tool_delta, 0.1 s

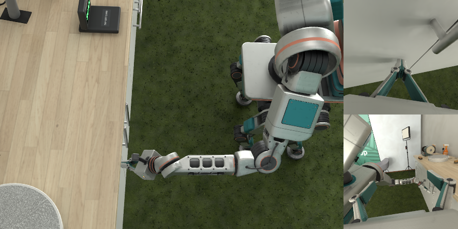R 206 1047 1174, 0 7 -100, -100 -8 -1, 144. L -136 1626 637, -69 67 27, 37 0 93, 0. Camera 2196, 3 88 47, 100 -3 0

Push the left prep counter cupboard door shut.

R500501500500500500501 L500501497500500500501
